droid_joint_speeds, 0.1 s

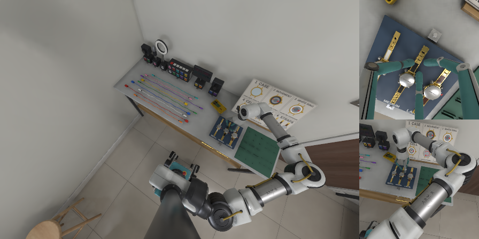R joints 110 44 -111 90 -81 78 -43, 588 -184 37, 1 0 -100, -6 -100 0, 22, tips 0 -18 200, 15 9 199, -15 9 199. Torso joints 254. Base. Camera 136 20 952, 31 18 -93, 49 -87 -1

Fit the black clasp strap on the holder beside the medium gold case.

[0.02, 0.02, 0.00, 0.11, -0.01, 0.00, 0.09, 0.88, 0.000, 0.021, 0.001, 0.000, 0.000, 0.000, 0.010, -0.006, 0.000, 0.000, 0.000, 0.000, 0.00]
